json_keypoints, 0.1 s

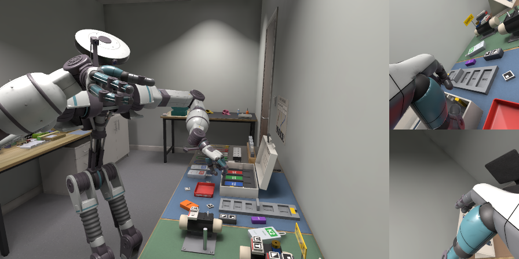R 669 -310 594, 87 46 -18, 44 -89 -13, 119, tips 21 -14 152, 30 130 154, 6 130 155. L 532 332 105, 36 8 -93, -91 24 -33, 21, tips 24 -29 133, 25 -87 135, 9 -54 93. Base. Camera 1140 -712 626, -58 78 -22, 80 60 0
{"right": {"points": [564.7, -365.2, 614.8, 638.5, -248.4, 602.6, 700.0, -371.8, 584.9], "thumb": [21.3, -13.6, 151.9], "index": [29.9, 129.6, 153.6], "middle": [5.7, 130.2, 154.5]}, "left": {"points": [488.9, 323.0, 216.4, 513.7, 337.5, 98.1, 551.2, 327.5, 111.9], "thumb": [24.0, -29.2, 133.2], "index": [25.4, -87.1, 135.2], "middle": [8.6, -54.4, 92.8]}, "base": [0.0, 0.0, 0.000]}

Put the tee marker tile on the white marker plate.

{"right": {"points": [564.8, -365.1, 614.8, 638.6, -248.4, 602.5, 700.0, -371.9, 584.9]}, "left": {"points": [471.7, 340.0, 210.7, 487.6, 351.6, 90.5, 527.1, 348.3, 102.6], "thumb": [24.0, -28.9, 133.2], "index": [25.5, -87.2, 135.1], "middle": [8.6, -54.4, 92.9]}, "base": [-0.2, 0.1, 0.000]}
